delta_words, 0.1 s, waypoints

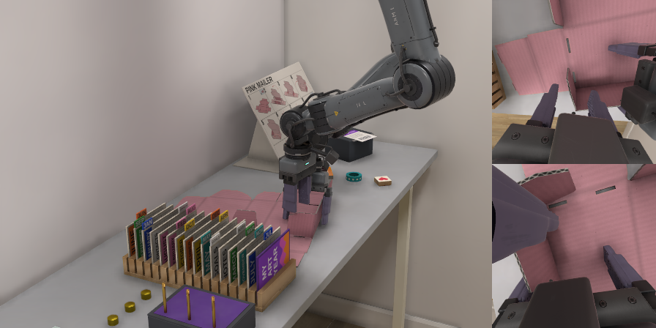R 137 755 1647, -10 96 -24, -94 -1 35, 94. L 111 677 1560, 0 100 0, 59 1 81, 51. Base. Camera 1552, -1 34 94, 100 3 0

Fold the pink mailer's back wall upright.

R right 8 down 15 away 1 tipnear 1 tipright 3 L left 28 down 1 away 8 cw 14 open 43 B500500500
